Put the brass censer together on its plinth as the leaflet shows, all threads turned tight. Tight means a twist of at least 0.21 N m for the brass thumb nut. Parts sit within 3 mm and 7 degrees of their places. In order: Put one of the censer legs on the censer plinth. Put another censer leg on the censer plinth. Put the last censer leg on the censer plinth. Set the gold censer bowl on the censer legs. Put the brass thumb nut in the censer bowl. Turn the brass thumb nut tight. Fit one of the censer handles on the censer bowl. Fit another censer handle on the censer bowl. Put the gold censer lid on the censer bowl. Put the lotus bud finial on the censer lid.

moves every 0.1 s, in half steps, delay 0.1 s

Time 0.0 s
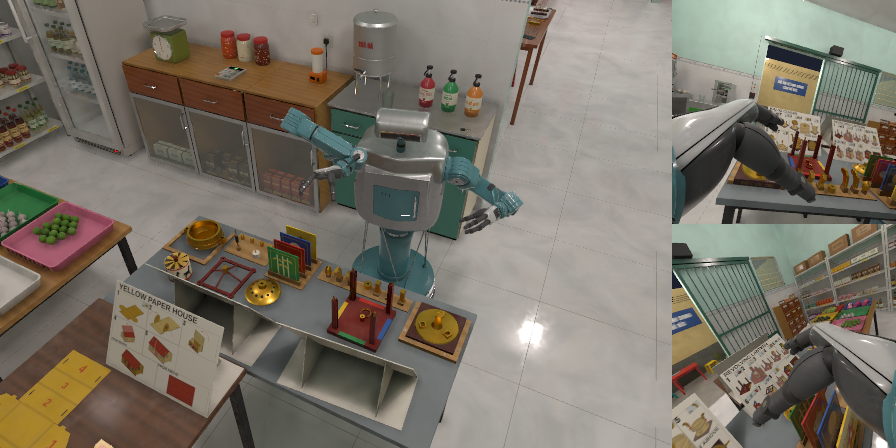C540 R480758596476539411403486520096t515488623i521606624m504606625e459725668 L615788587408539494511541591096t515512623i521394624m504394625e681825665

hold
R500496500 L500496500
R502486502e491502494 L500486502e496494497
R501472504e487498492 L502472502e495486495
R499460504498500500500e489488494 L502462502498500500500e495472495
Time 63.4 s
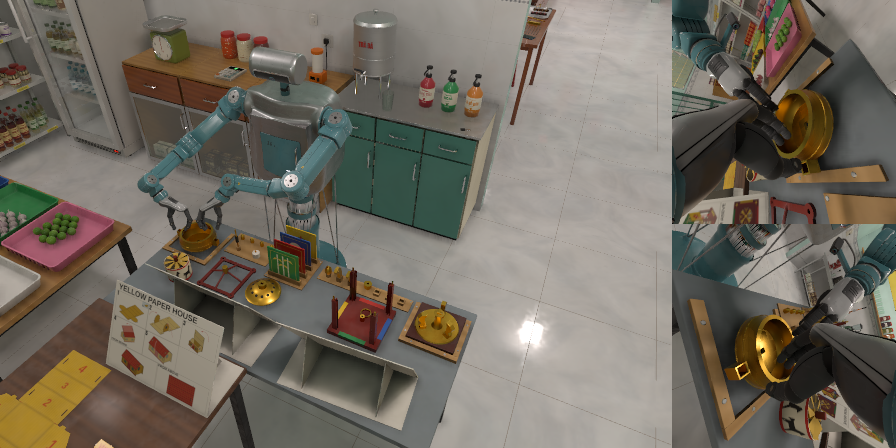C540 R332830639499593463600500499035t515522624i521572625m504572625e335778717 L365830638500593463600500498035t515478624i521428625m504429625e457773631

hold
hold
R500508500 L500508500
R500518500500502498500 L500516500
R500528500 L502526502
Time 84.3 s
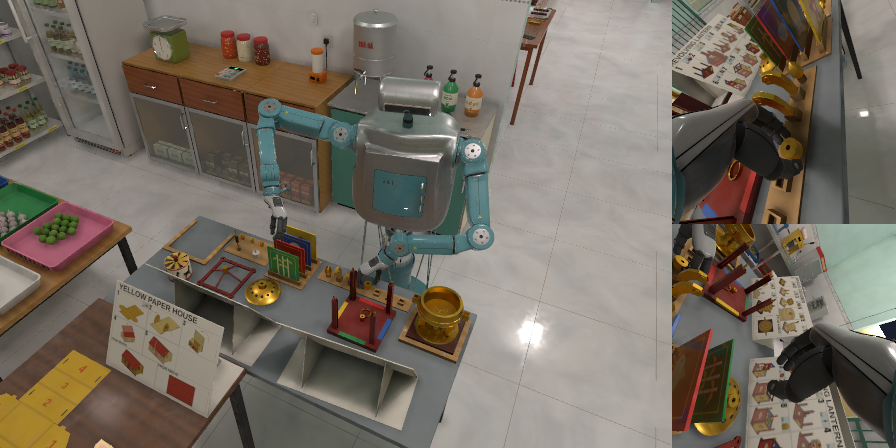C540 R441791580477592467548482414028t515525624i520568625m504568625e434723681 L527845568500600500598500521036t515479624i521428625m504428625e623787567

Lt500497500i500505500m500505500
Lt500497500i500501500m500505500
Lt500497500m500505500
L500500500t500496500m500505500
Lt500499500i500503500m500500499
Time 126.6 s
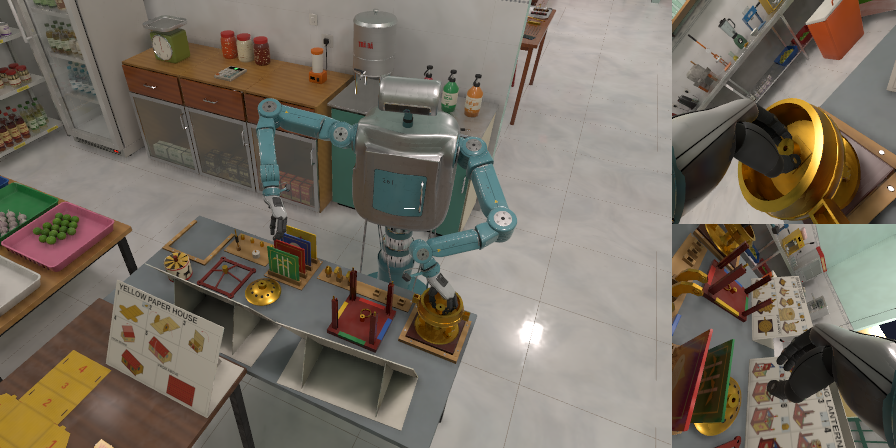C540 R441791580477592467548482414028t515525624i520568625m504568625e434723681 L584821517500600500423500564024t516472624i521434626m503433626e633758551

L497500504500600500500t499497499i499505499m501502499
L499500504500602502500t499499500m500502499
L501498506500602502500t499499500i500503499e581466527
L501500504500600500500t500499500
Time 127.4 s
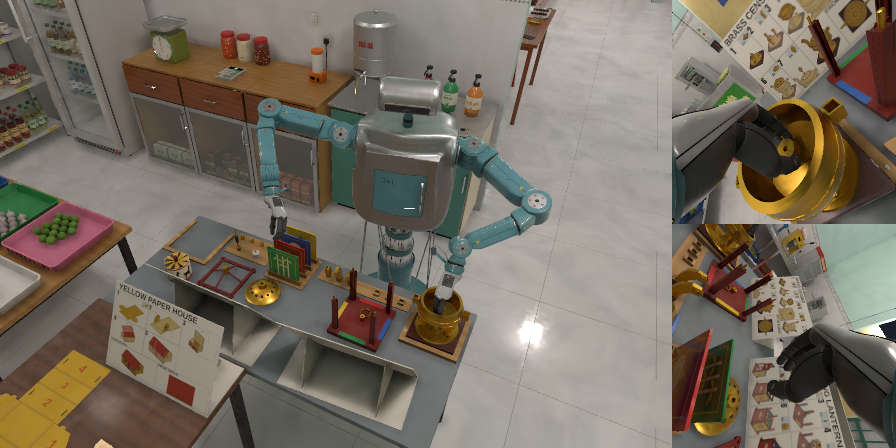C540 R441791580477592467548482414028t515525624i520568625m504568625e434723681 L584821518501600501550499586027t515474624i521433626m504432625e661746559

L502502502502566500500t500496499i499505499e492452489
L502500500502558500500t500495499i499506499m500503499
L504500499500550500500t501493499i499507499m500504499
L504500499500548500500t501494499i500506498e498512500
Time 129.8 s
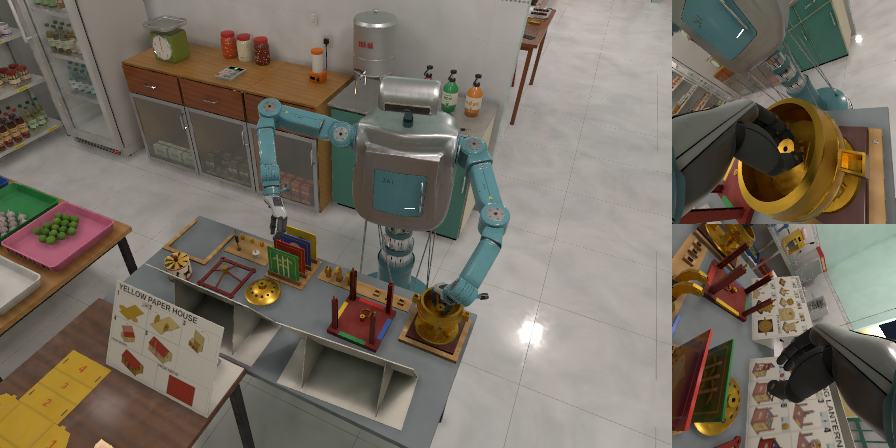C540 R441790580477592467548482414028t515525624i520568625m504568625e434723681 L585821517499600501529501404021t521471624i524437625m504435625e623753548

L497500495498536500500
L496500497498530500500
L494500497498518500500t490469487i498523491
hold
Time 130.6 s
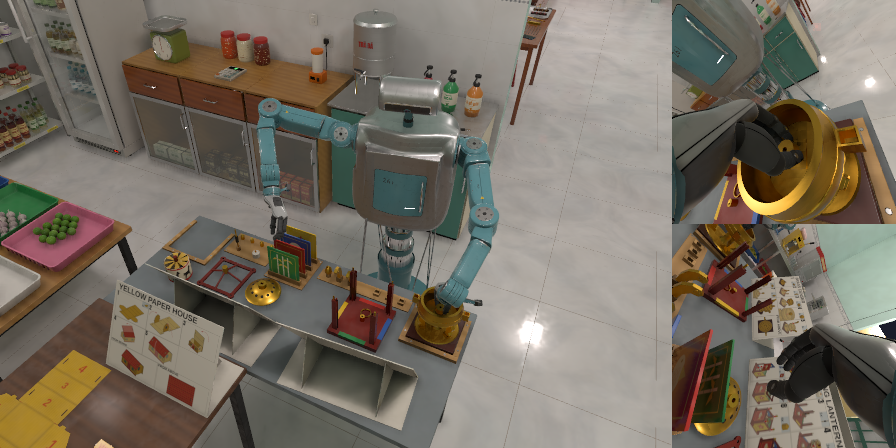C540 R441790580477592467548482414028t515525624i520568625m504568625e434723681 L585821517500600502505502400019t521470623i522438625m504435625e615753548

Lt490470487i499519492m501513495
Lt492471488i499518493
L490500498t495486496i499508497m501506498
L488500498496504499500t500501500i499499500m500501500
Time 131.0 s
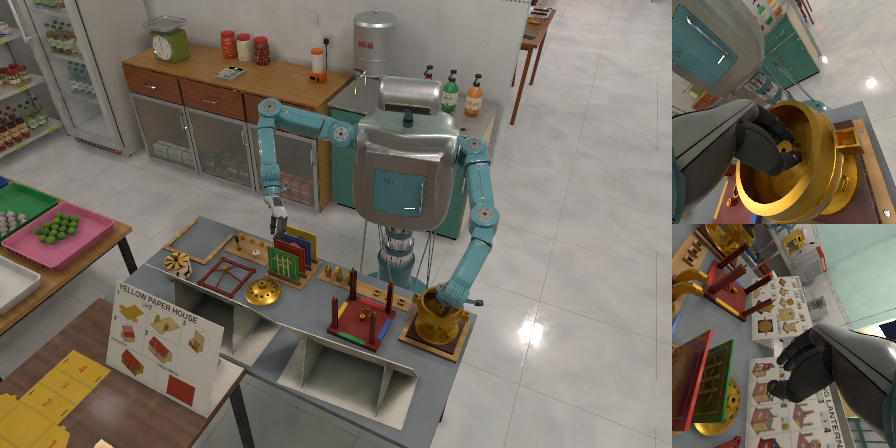C540 R441790580477592467548482414028t515525624i520568625m504568625e434723681 L586821517500600502505502400018t520470623i523440625m504434625e615753548

L488500496i499498500m500499500
Lt499501500i499498500m500498500
Lt498501500i499499500m500498500
L492502499498500502500t498503500i499498500m500497500
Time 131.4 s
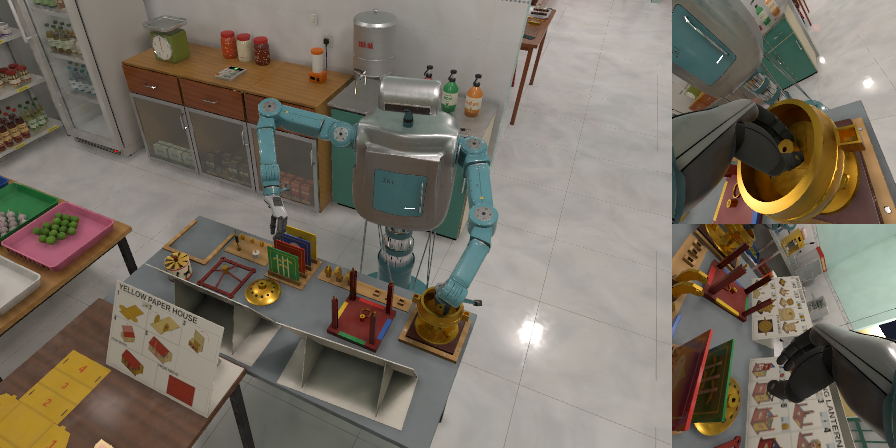C540 R441790580477592467548482414028t515525624i520568625m504568625e434723681 L585821517500600501503501400024t522472624i523436625m504432626e614753548

Lt496507500i499492500m500494500
Lt494508500i499492499m500496499
L498500498t495506500i498493499
Lt497502501i499498500
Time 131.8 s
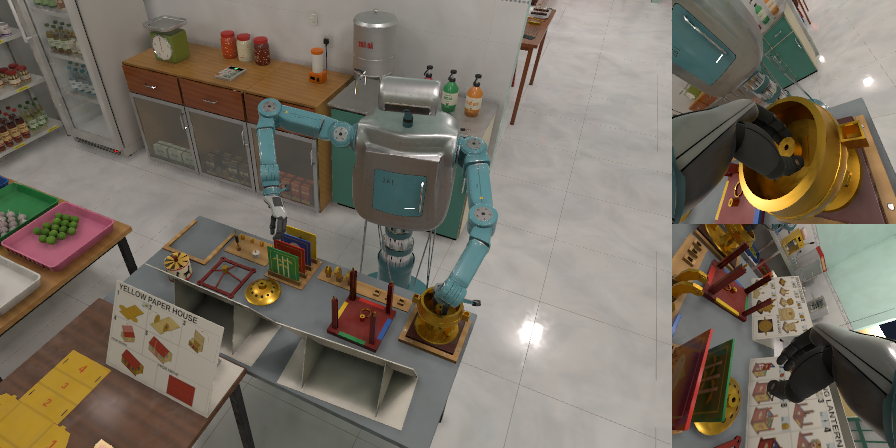C540 R441791580477592467548482414028t515525624i520568625m504568625e434723681 L584821517499600501503501400036t518478624i522429625m504427626e614753548

Lt499499500
Li500502500
Lt500499500
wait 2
L500482500
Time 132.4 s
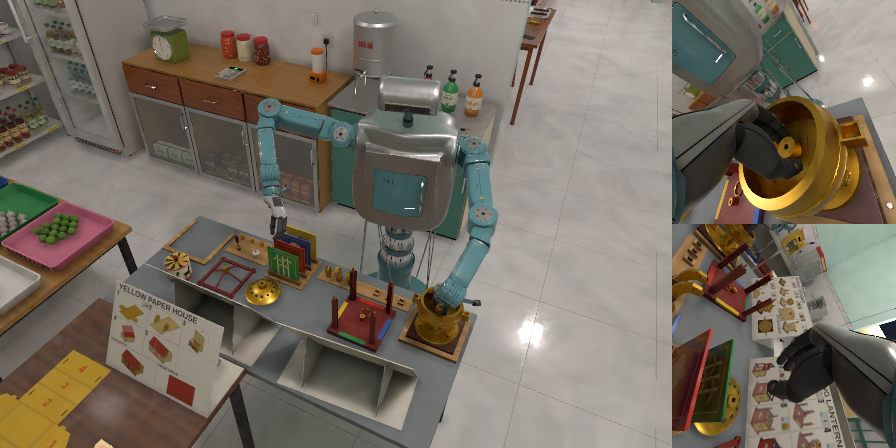C540 R441791580477592467548482414028t515525624i520568625m504568625e434723681 L584821516500600500503500400038t515479624i521427625m504427625e614753548

L500460500
L500438500
L500426502
L492426509502494502500
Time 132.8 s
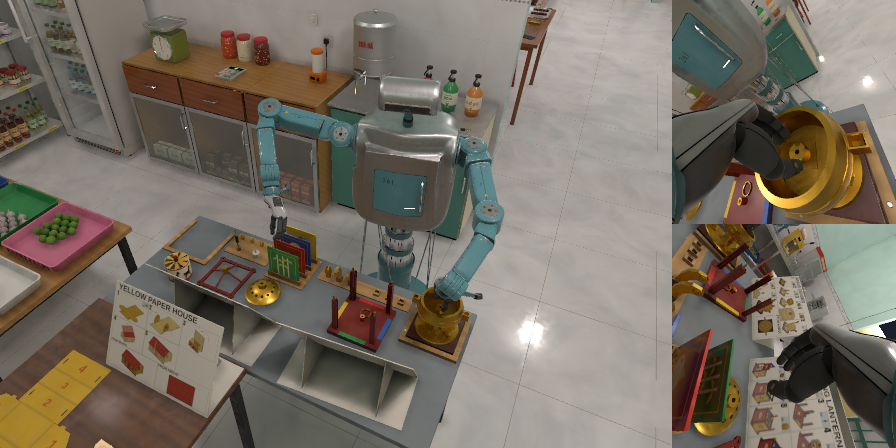C540 R441791580477592467548482414028t515525624i520568625m504568625e434723681 L584811516500600500503500400038t515479624i521427625m504427625e618749547

L482440521501488506500t500497500i500501500m500502500
L462462545498476510500t500495500i500503500m500504500e559484501
L442480568497462516500t500496500e576496508
L427502586497454520500t500499500i500499501m500499501e578512517
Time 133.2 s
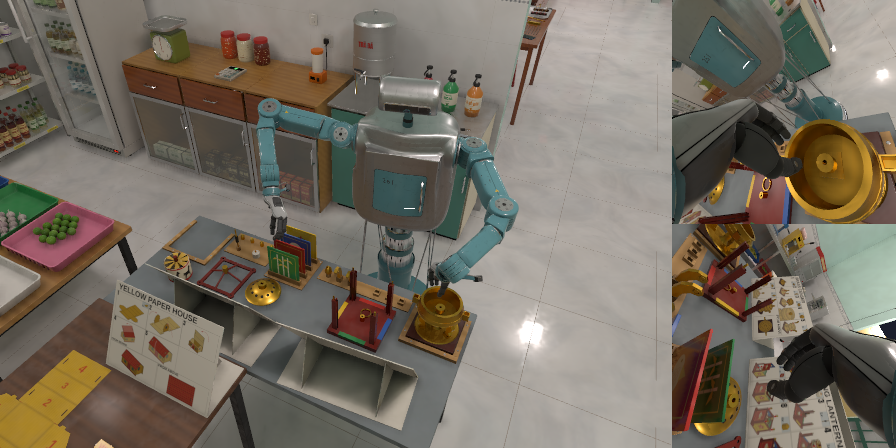C540 R441791580477592467548482414028t515525624i520568625m504568625e434723681 L578801523495600498516499401032t515476624i521429625m504429625e627744547

L420518592495450521500t500493499i500504500m500502500e568524519
L414528592493450521500t500499500i500501500e552528518
L411536589493450521500t500495499i500504499e534528516
L407540586491452521500t500503500i501500500m500501500
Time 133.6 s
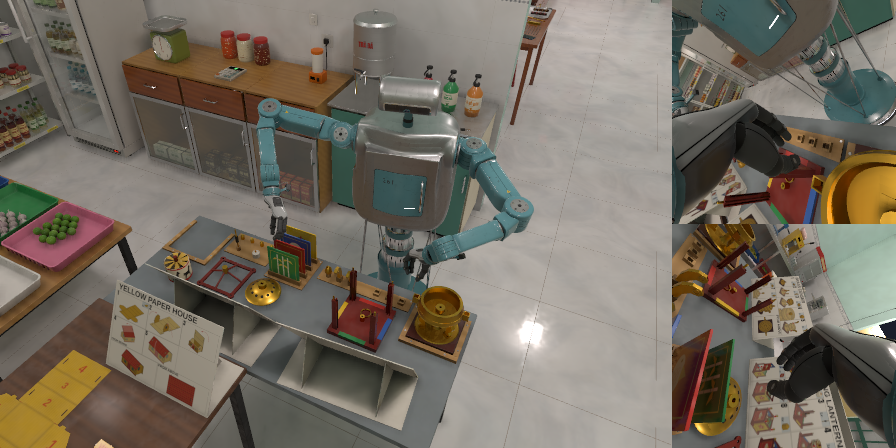C540 R441791580477592467548482414028t515525624i520568625m504568625e434723681 L561804541484598489549498413026t515472624i521431625m504431625e641747550

L407542584489454518500
L406542582489458516500
L402544577490462515500
L397542573488466514500
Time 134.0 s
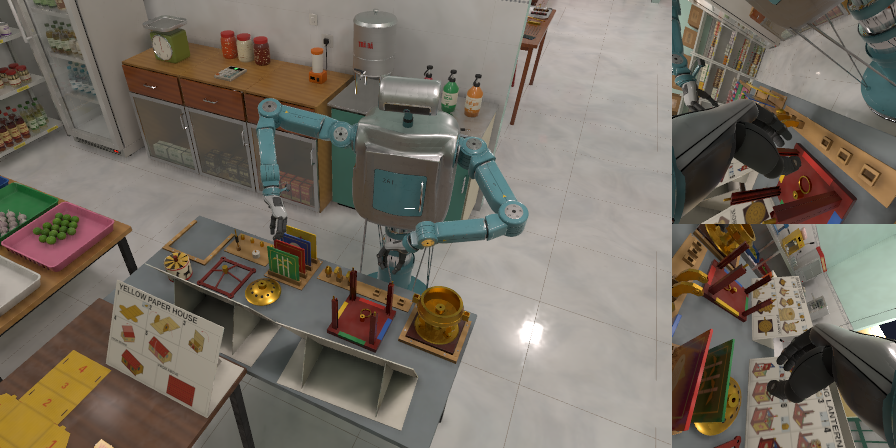C540 R441790580477592467548482414028t515525624i520568625m504568625e434723681 L541813558479595475575499433028t515475624i522432625m504432625e639752551

L392542566488470512500
L394536554490474511500
L400532541493478507500
L419524525495486505500
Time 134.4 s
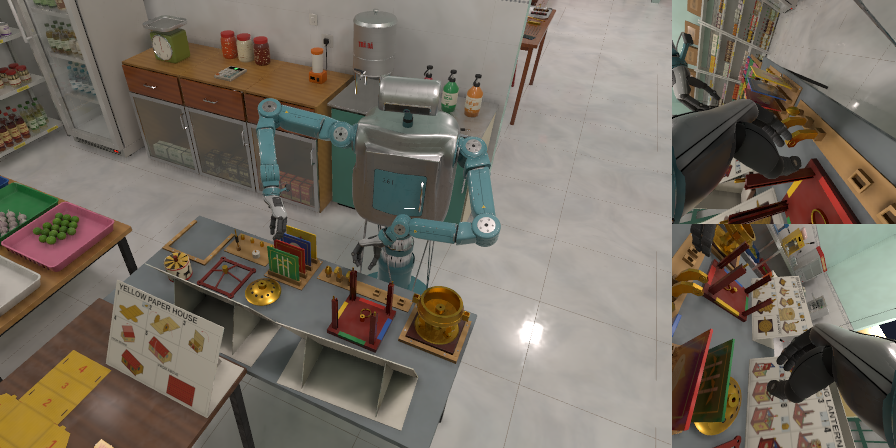C540 R441791580477592467548482414028t515525624i520568625m504568625e434723681 L520821570479591464587500450029t515475624i522432625m504432625e621766553

L441516513
L469508503
hold
L498502500498500500500
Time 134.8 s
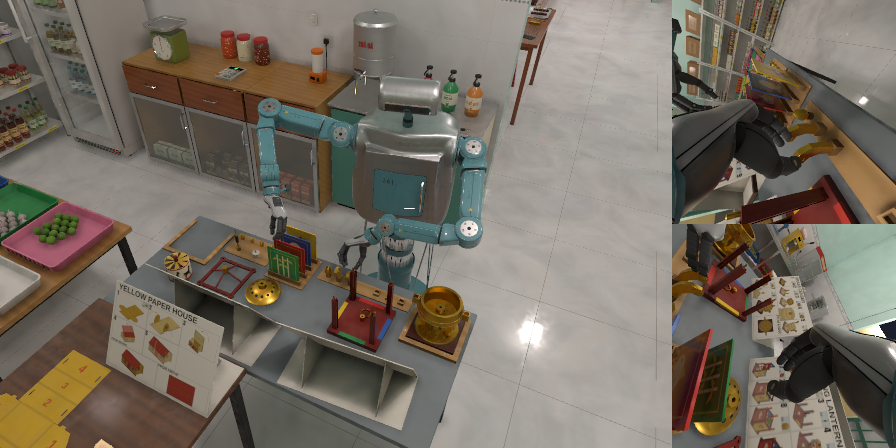C540 R441791580477592467548482414028t515525624i520568625m504568625e434723681 L510823572480590462589501454029t515475624i522432625m504432625e609772557

hold
hold
hold
L500506500
L500514498
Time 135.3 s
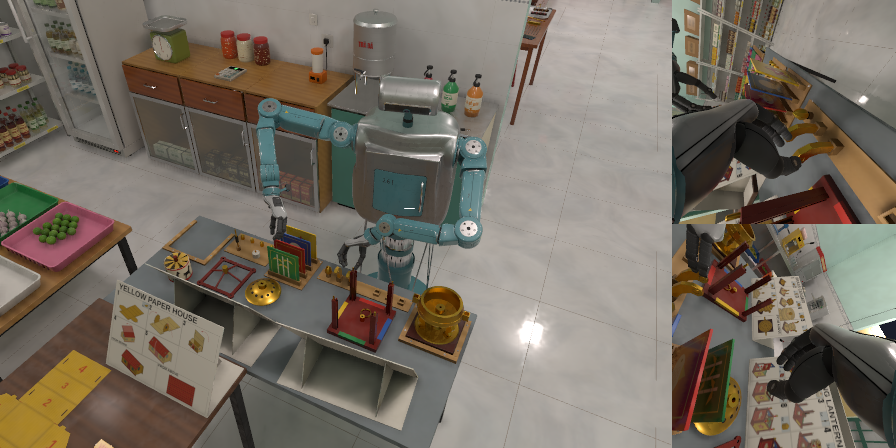C540 R441791580477592467548482414028t515525624i520568625m504568625e434723681 L510824572480590461589500454029t515475624i522432625m504432625e608772557

L500524498
L500532498t500498500i500502500m500502500
L500532500t500496500i500504500m500505500
L500526500
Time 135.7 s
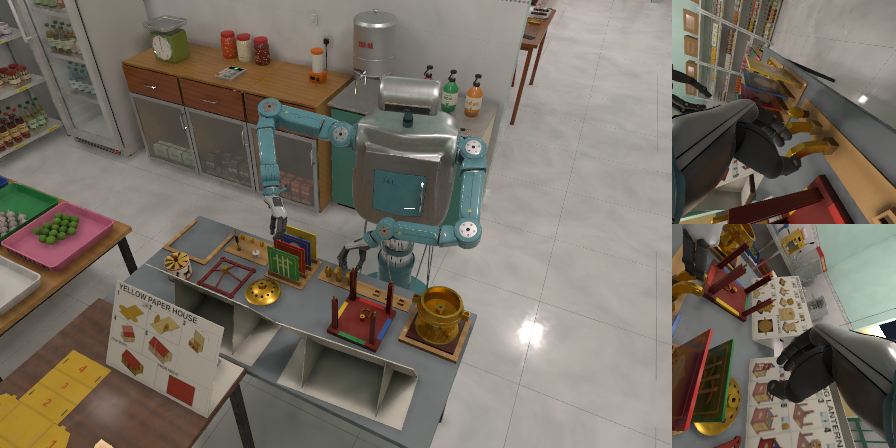C540 R441791580477592467548482414028t515525624i520568625m504568625e434723681 L510828572480590461589500454028t515475624i522432625m504432625e608774559

L500518500t500496500i500504500m500505500
L500512500t500497500i500504500m500505500
L500506500t500497500i500504500m500505500
Lt500497500i500505500m500505500
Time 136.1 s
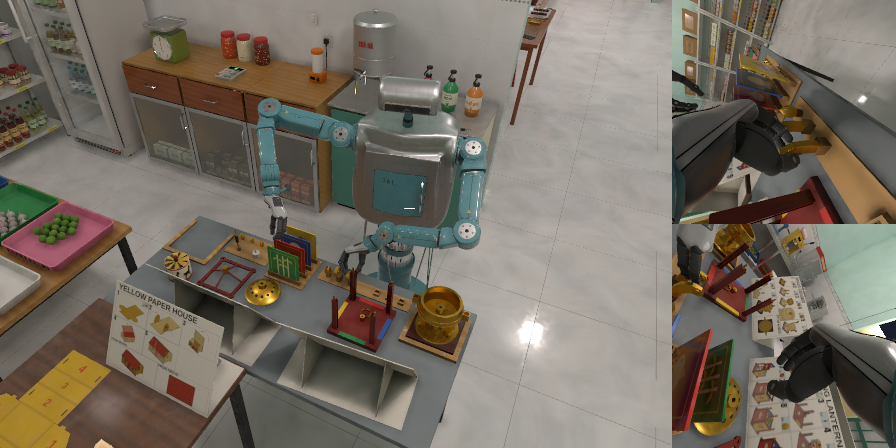C540 R441791580477592467548482414028t515525624i520568625m504568625e434723681 L510832572480590461589500454018t516470624i522437625m504438625e609776560

Lt499497500i500505500m500505500
Lt499497500i500505500m500505500
Lt500501500i500505500m501500500
Li500505500m500499500
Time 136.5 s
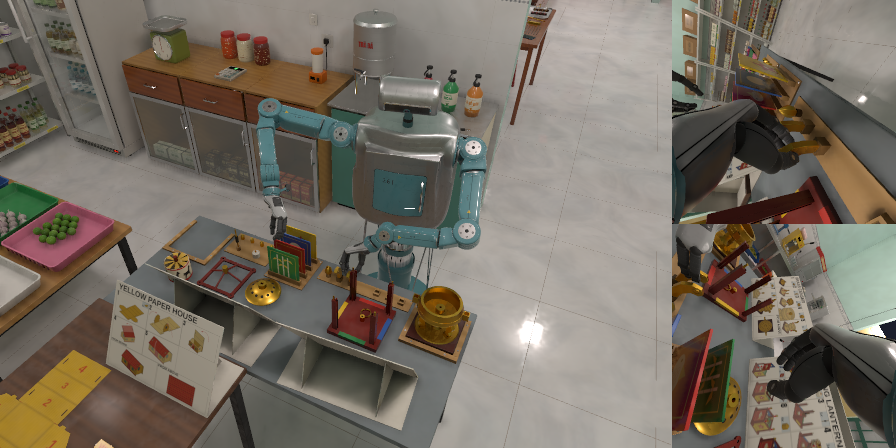C540 R441791580477592467548482414028t515525624i520568625m504568625e434723681 L510833572480590461589500454010t515468624i522442625m504443626e609776560

Lt500495499i499502499m500502499
Lt501488497i499504497m500505498
Lt501482494i499507496m500507497
L500494500t501484495i499509497
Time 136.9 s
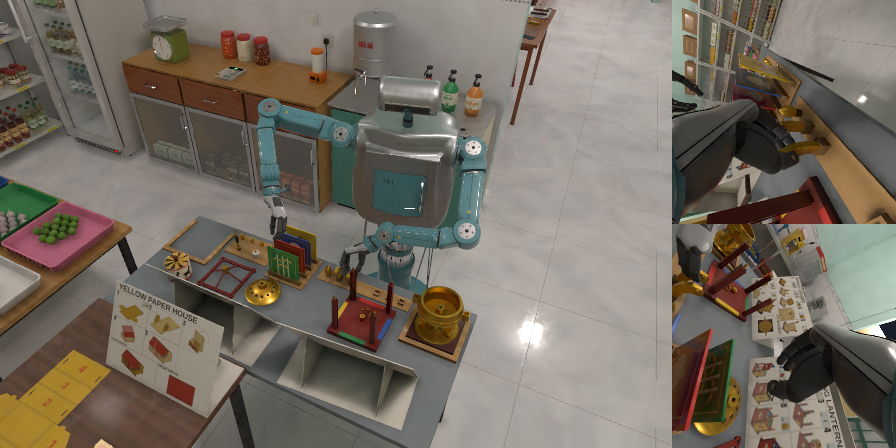C540 R441791580477592467548482414028t515525624i520568625m504568625e434723681 L510833572480590461589500454009t515468624i521444625m504444625e608776560

L500486500i499510497
L500474500i499510496
L500462500
L511454496
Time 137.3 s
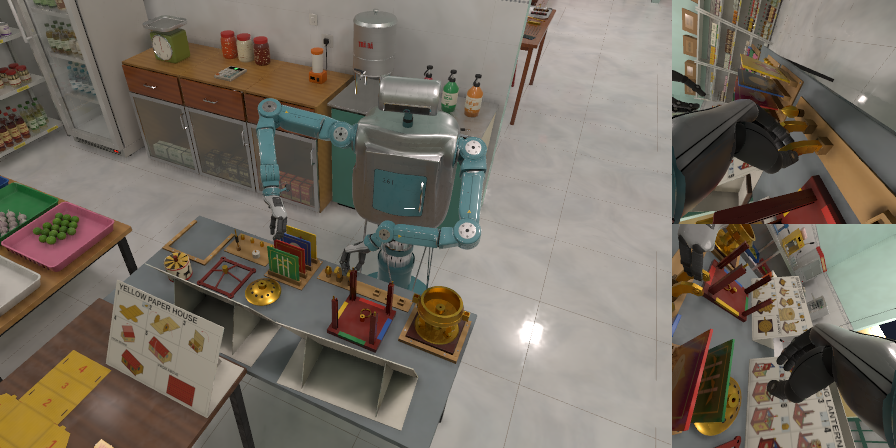C540 R441791580477592467548482414028t515525624i520568625m504568625e434723681 L510830572480590461589500454007t515466624i521444625m504444625e609775559

L532452489
L560448479
L586440469
L603436464e607442477
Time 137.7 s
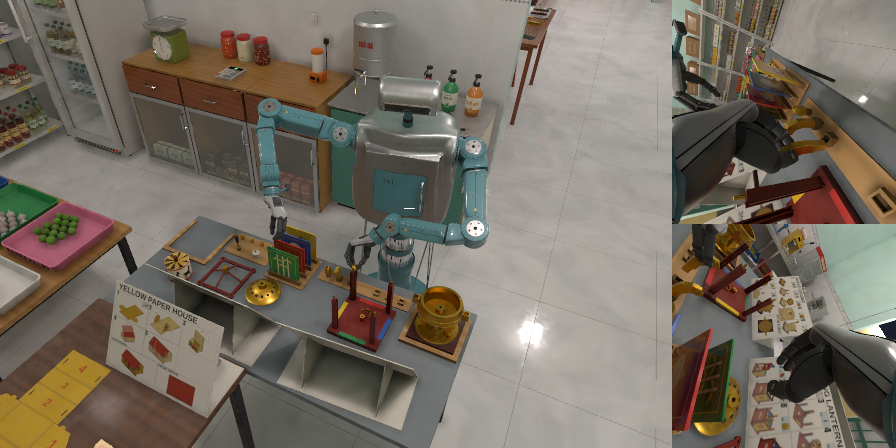C540 R441791580477592467548482414028t515525624i520568625m504568625e434723681 L516820570480590461589500454007t515466624i520444625m504444625e615770555

L612434459500498500500e618436487
L615436456500490500500e619438501
L615440454500480500500
L613442451500470500500
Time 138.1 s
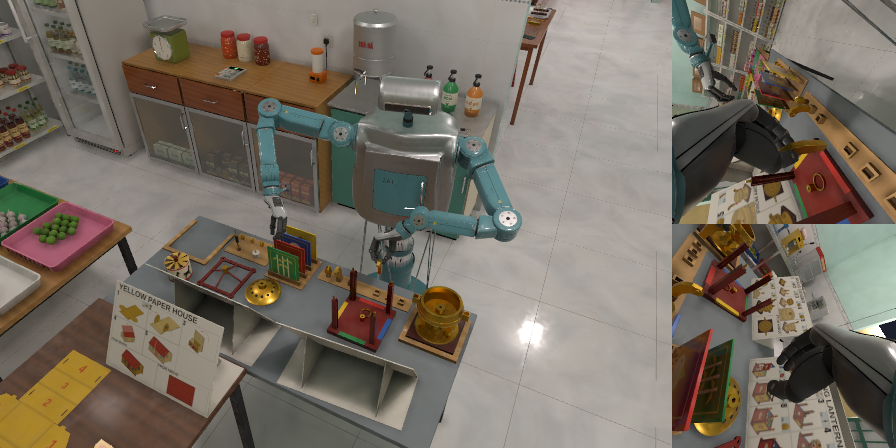C540 R441791580477592467548482414028t515525624i520568625m504568625e434723681 L539806561480590460590501456007t515466624i520444625m504444625e639758553

L611444451500460500500
L612448447502448500500
L611450443502440500500
L609452439500434500500
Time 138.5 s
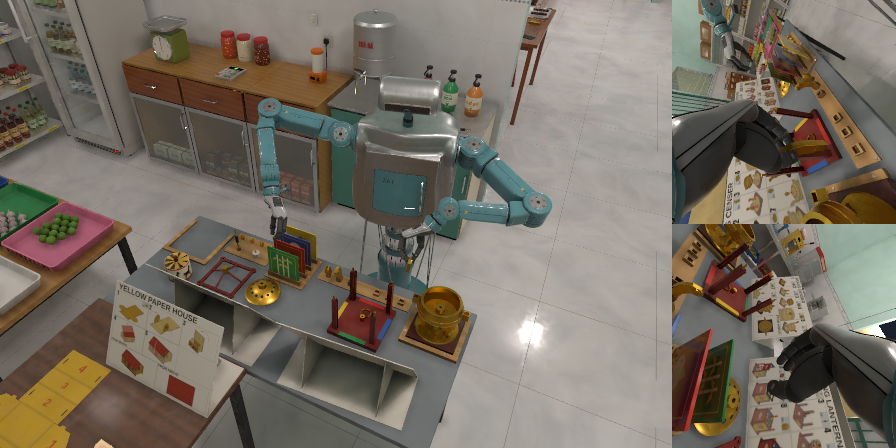C540 R441791580477592467548482414028t515525624i520568625m504568625e434723681 L563795551491590457599502483007t515466624i520444625m504444625e662749561

L608456434500426500500
L605464428500422502500t500486496
L600472423498418502500e528478525
L593484414498416502500e507486505
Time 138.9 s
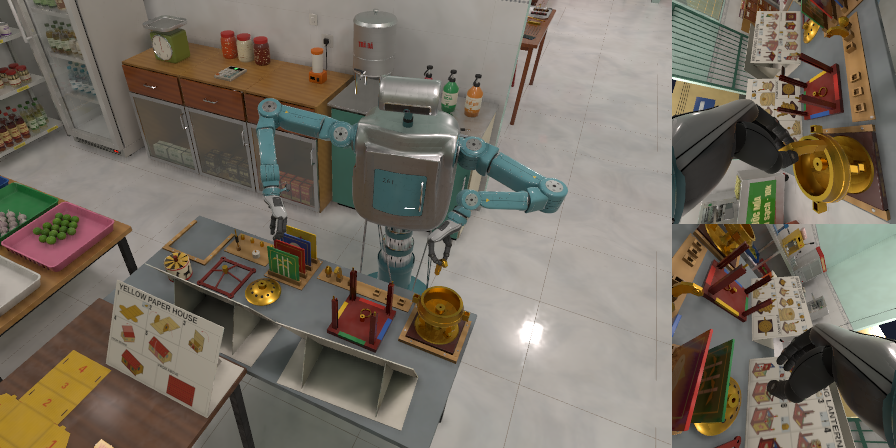C540 R441791580477592467548482414028t515525624i520568625m504568625e434723681 L586786537512590458594502533007t515466624i520444625m504444625e675743571

L582498404500416502500
L561516400500426500500
L534536402498442500500
L511548419498462500500
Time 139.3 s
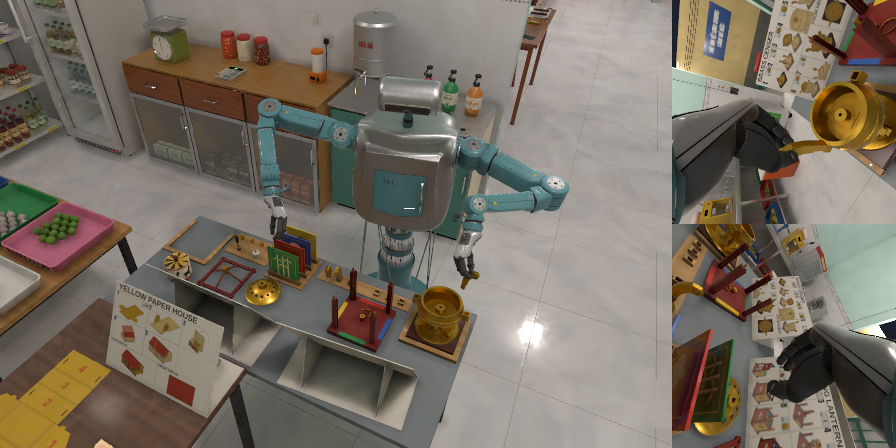C540 R441790580477592467548482414028t515525624i520568625m504568625e434723681 L604785519532590472561503579007t515466624i520444625m504444625e674742570

L495544441498480500500
L491530466
L494516485498498500500
hold
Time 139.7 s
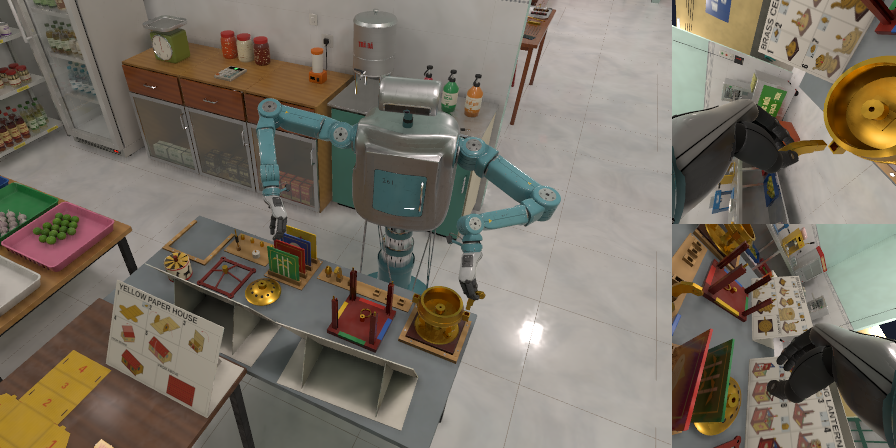C540 R441791580477592467548482414028t515525624i520568625m504568625e434723681 L605793506537590477545504589007t515466624i520444625m504444625e667747564

hold
Lt499486495i500509497
hold
hold
